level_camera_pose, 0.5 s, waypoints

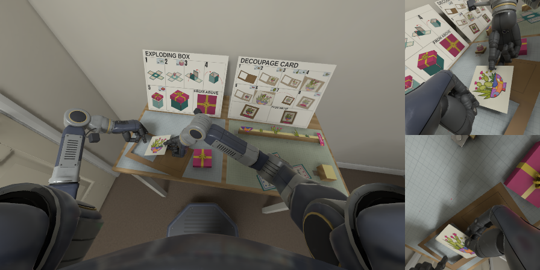R -157 526 301, -92 36 15, 35 93 -6, 0, tips 15 40 125, 24 53 126, 6 52 126, -10 41 61, -21 40 55. L -266 527 321, 29 94 -15, -80 16 -58, 0, tips 21 -44 80, 17 -48 124, 6 -44 74, -10 -40 66, -22 -38 60. Base. Head 0 56. Camera 580, 0 83 56, 100 0 0
R461631325408536515535593494000t500500500i500500500m500500500r500500500l500500500 L433632330529594485420516442000t500500500i500500500m500500500r500500500l500500500 B500500500 E500500

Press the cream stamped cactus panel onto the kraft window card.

R465631321409536522535593491000t500506498i500498499m500497499 L438632328528594483416516449000t500501500r500501500
